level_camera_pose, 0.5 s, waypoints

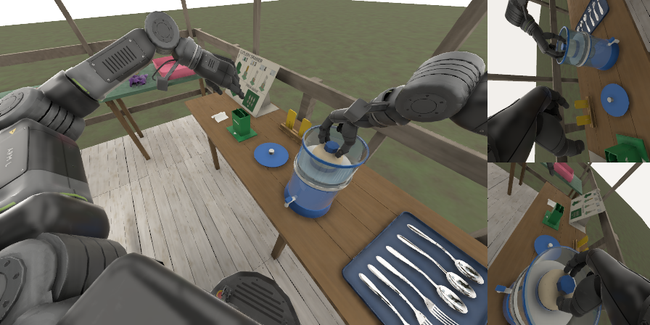R 233 307 329, 1 100 -1, -25 1 97, 44, tips 15 17 124, 24 76 125, 6 76 125, -10 40 65, -22 39 58. L -49 244 517, 27 80 54, -90 0 44, 45, tips 15 -6 125, 15 -87 126, 6 -44 74, -10 -41 65, -22 -39 60. Base. Head 24 45. Camera 576, -2 75 67, 100 2 0
R558577332501600499475501597044t500500500i500500500m500500500r500500500l500500500 L488561379527580554410500544045t500500500i500500500m500500500r500500500l500500500 B500500500 E500500

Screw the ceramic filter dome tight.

R558576333501600500407501536044i499499501r500500501l501500502 Lr500500499
